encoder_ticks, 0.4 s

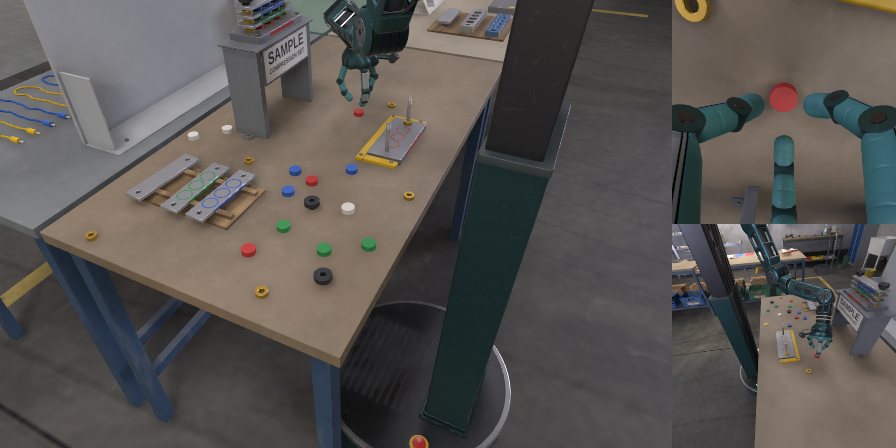R joints 46 22 65 -38 -71 -108, 349 -367 855, 0 0 -100, 34 94 -1, 37, tips 0 -27 152, 23 13 152, -23 13 152. Torso joints 804. Base. Camera -155 763 1442, 35 -68 -65, -89 -45 -2
2567,2297,2786,1616,1240,816,37,0,-27,152,23,13,152,-23,13,152,804,0,0,2048

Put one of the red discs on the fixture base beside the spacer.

2567,2303,2753,1611,1262,833,38,0,-27,152,24,14,152,-23,14,152,804,0,0,2048
